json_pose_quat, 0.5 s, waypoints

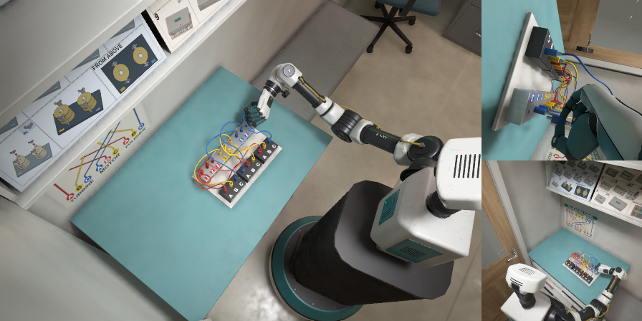R 617 -221 99, 69 52 -50, -57 82 6, 2, tips 18 33 107, 19 56 108, 7 45 62, -10 43 56, -22 42 51. Base. Camera 403 449 1272, 12 -39 -91, -91 -40 5
{"arm": {"position": [0.617, -0.221, 0.099], "rotation": [0.468, -0.245, 0.830, 0.177], "gripper": 0.002, "thumb": [0.018, 0.033, 0.107], "index": [0.019, 0.056, 0.108], "middle": [0.007, 0.045, 0.062], "ring": [-0.010, 0.043, 0.056], "little": [-0.022, 0.042, 0.051]}, "base": [0.000, 0.000, 0.000]}

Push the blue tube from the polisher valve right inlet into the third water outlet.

{"arm": {"position": [0.616, -0.222, 0.071], "rotation": [0.495, -0.245, 0.814, 0.178], "gripper": 0.000, "thumb": [0.018, 0.040, 0.103], "index": [0.020, 0.050, 0.105], "little": [-0.021, 0.042, 0.052]}}
